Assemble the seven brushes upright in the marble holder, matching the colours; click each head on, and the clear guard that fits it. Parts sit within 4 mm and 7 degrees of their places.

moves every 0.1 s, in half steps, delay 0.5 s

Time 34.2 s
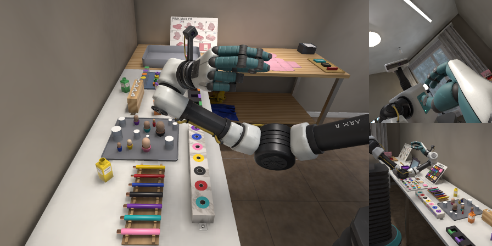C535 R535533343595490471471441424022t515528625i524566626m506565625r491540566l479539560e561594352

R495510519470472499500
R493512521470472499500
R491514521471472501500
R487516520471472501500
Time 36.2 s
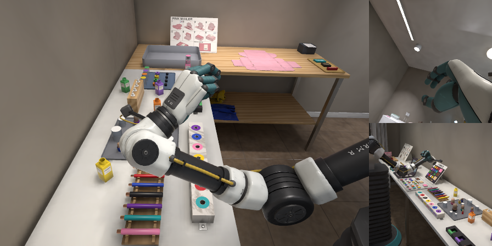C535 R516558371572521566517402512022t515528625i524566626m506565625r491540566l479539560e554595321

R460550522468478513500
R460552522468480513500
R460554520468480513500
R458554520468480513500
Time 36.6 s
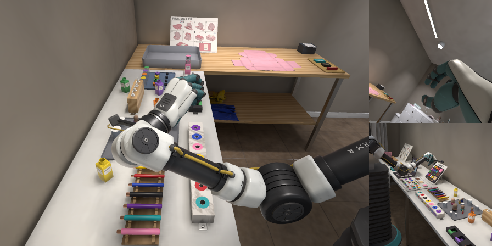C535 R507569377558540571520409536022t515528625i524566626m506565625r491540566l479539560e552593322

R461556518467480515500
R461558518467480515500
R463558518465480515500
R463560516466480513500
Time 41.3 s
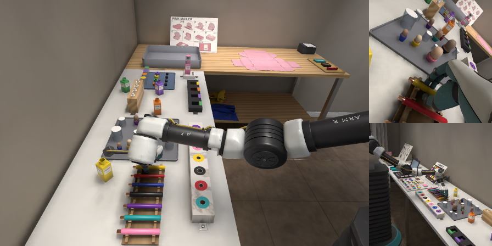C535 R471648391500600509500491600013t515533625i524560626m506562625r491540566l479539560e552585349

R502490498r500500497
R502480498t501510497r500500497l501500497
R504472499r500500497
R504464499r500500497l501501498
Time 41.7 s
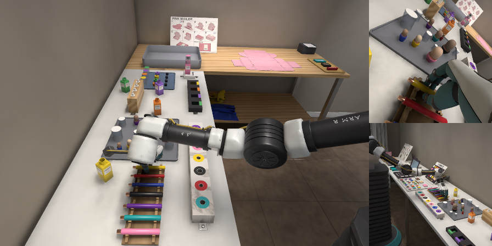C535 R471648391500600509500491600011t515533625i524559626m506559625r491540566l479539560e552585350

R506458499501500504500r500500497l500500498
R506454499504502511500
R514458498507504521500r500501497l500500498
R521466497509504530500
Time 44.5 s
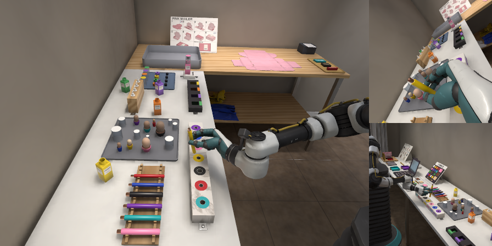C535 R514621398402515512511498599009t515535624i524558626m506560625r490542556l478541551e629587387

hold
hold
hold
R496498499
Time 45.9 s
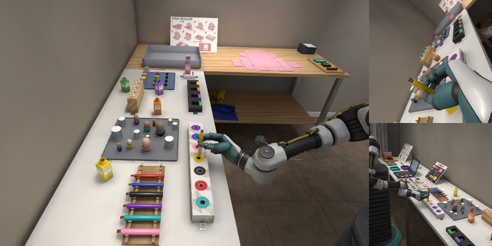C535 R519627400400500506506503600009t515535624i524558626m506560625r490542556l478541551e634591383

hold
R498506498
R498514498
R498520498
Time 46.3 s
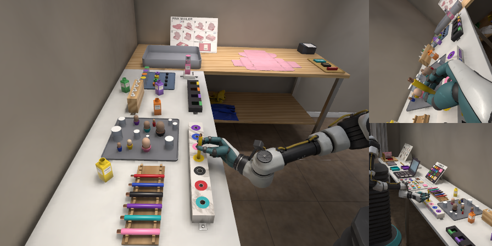C535 R519631399400500506506503600009t515535624i524558626m506560625r490542556l478541551e635595379

R500522500
R500522498
R498516498
R498510498
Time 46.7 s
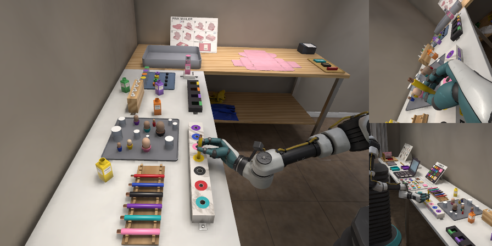C535 R519633399400500506506503600009t515535624i524558626m506560625r490542556l478541551e635597377

hold
Rt502509498i499494498r500501500
hold
hold
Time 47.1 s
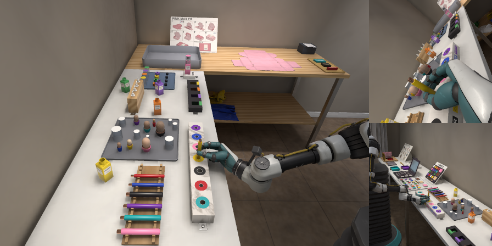C535 R519637400400500506506503600009t515535624i524558626m506559625r490542556l478541551e634601373

Rt501504499i499497499m500498499
Rt500500499i499500500m500499500r500499500
Rt500498500i500502500m500502500
Rt500496500i500504500m500505500
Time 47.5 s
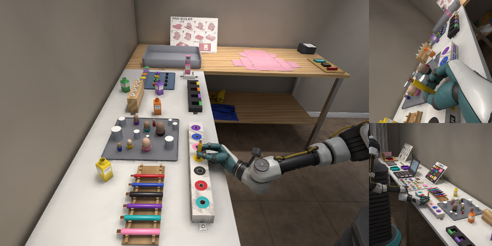C535 R519638400400500506506503600009t516535625i524558626m506559625r490543556l478542551e634601373

Rt500495500i500508500m500507500r500499502l500499501
Ri500506500m500504500r500499504l501497503
Ri500503500r500499509l501498505
Rr500500509
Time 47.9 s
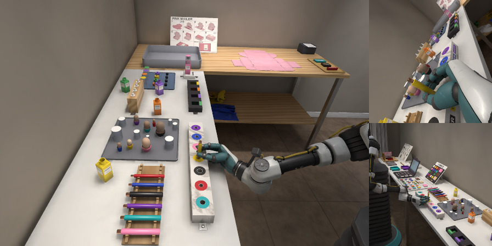C535 R519638400400500506506503600011t515533624i524559626m506560625r490542556l478541551e634601373

R504490499r500500507l500500502
R516476499r499501506l500500502
R527458496502502498500r499500503
R535440494505506495500r500500499l500500502
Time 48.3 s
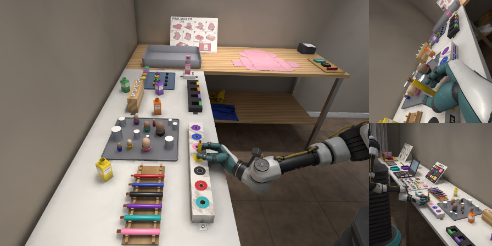C535 R519638399400500506506503600023t515528624i524566626m506566625r490540560l479539554e634601373

R526428492510510487500l500500502
R506424491512516478500
R483430489513518472500
R466446486511518467500
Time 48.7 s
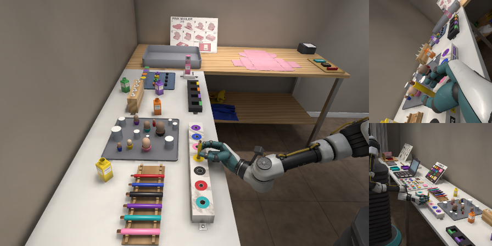C535 R522634399400501506507503600023t515528624i524566626m506566625r490540569l479539557e637596377

R454464484509516467500
R446476481505512466500
R443486479503510466500
R441494478501508466500
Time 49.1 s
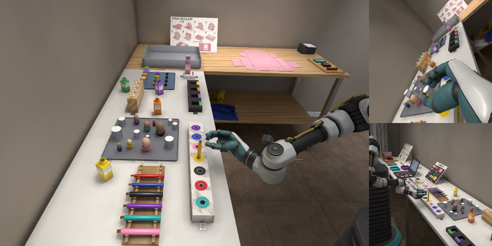C535 R525620398402514516516494599023t515528624i524566626m506566625r490540567l478539559e633581390

R439500478499506465500
R437502478500504464500
R436506480498502461500
R436508480496502461500
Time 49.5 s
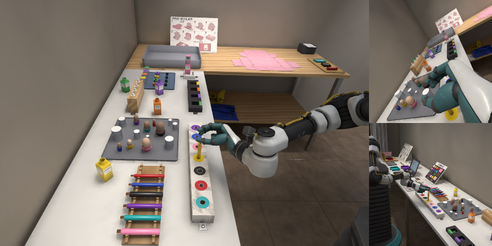C535 R516616396409533526522485596023t515528624i524566626m506566625r490540566l478539559e626584390

R436510480496502463500
R438512480494500463500
R442512481494500463500
R446510483492500462500
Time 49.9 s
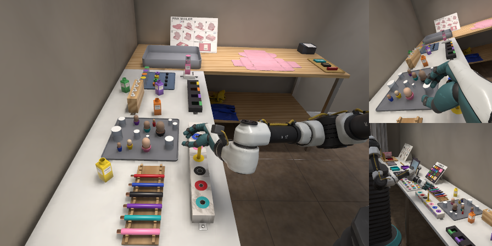C535 R503618392423557530521479595023t515528624i524566626m506566625r490540566l478539559e611600377

R448510484490498462500
R450512486490496462500
R454512484490496462500
R456514485490496464500
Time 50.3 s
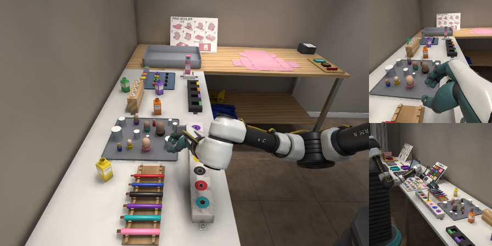C535 R491621388442577528517478596023t515528624i524566626m506566625r490540566l478539559e593606365

R460516485490496464500
R464520484490496464500
R468526485489496468500
R472534485490496472500
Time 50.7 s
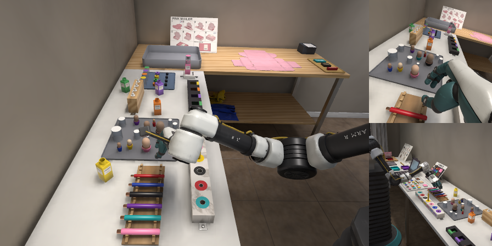C535 R481625385465591521509481598023t515528624i524566626m506566625r490540566l478539559e575603356

R482540489493496479500
R493540493496496487500
R501528496
R502510498500500500500
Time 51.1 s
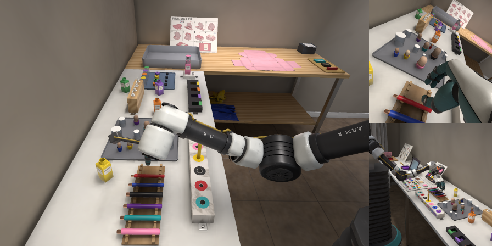C535 R473631382489599513502487599023t515528624i524566626m506566625r490540566l478539559e560595349

hold
R502496498500500500500
hold
hold
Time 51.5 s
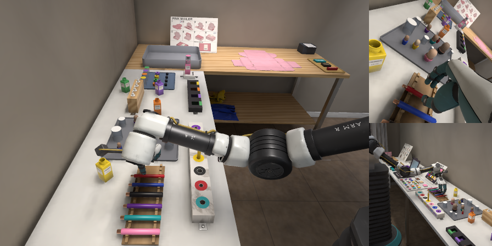C535 R471639380499600509499491600023t515528624i524566626m506566625r490540566l478539559e554590346

hold
R504494499
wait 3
R503510496500502500500
R503522496
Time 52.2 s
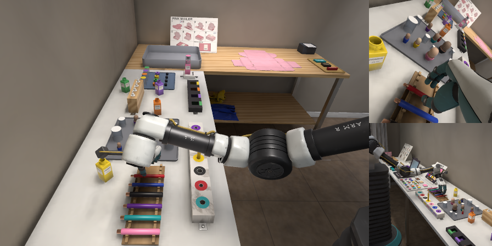C535 R471639380500600509499491600023t515528624i524566626m506566625r490540566l478539559e554590346

R502530498500502500500
R502528500
R502522498500500500500
R502514498
R502506498
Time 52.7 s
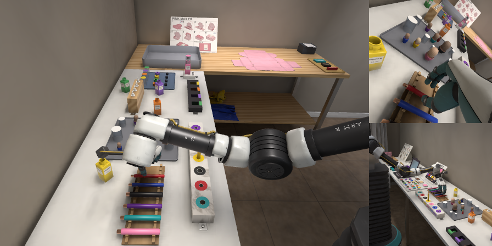C535 R471641380500600509500491600023t515528624i524566626m506566625r490540566l478539559e554590345

hold
hold
Rt500505500i500494500m500496501
hold
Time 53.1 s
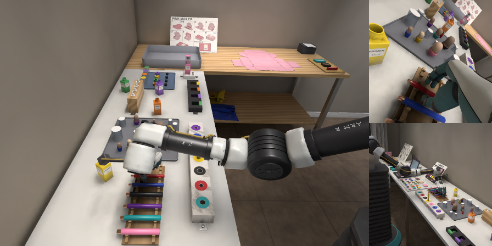C535 R471647380500600509500491600023t515528624i524566626m506566625r490540566l478539559e553589345

Rt500505500i500493500m500495500
Rt500505500i500493500m500494500
Rm500494500
Rt500505500i499499499m500497500
Rt500504498i499495498m500498498r500500499
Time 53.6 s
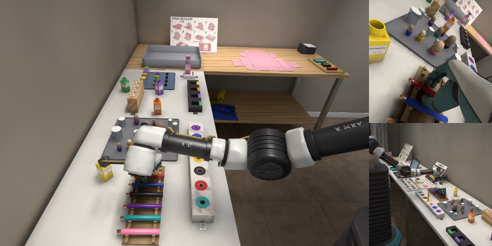C535 R471648380500600509500491600018t515530624i524563626m506564626r490540566l478539559e553589345

Rt500508497i499493497m499496497r500500497l501501498
Rt501509496i499492497m499495497
R503486496r500500497l501501497
R503476496i498493498r500500497
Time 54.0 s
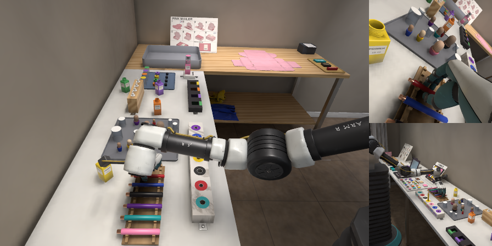C535 R471648380500600509500491600009t515534625i524558627m507559626r490540566l478539559e553589345

R503468496r500500497l500500498
R502464498t501509498r500500497l500500498
R507456497501502506500
R509450495502502514500m500497499r500500497l500501498
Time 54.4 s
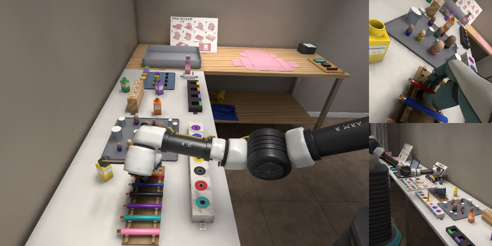C535 R471648380500600509500491600008t515535624i525558626m506558625r490540564l479540557e553589345

R518458491504502525500
R524466488505502533500
R533476485504502537500t501510497r500501498l500501498
R533480483504502539500
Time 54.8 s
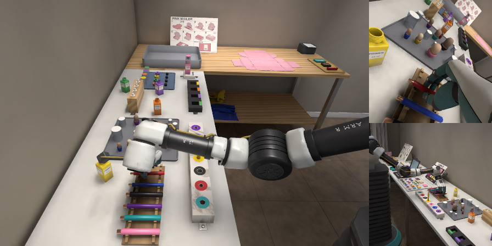C535 R471642380499600509500491600008t515534624i524557626m506558625r490540560l479540554e555590346

R535484481504500539500
R537486484506500539500r499502499
R541488484504500539500
R543488483502500539500
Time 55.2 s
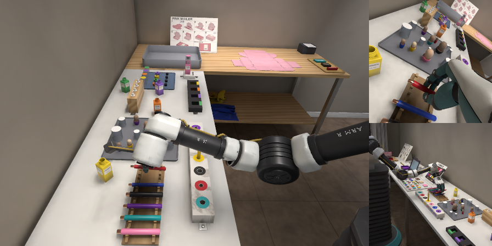C535 R474634378481597511504489599008t515534624i524557626m506558625r490540558l478541553e567600349

R545486483502500539500
R545486485502498539500
R547488485502498539500
R549488486502498539500
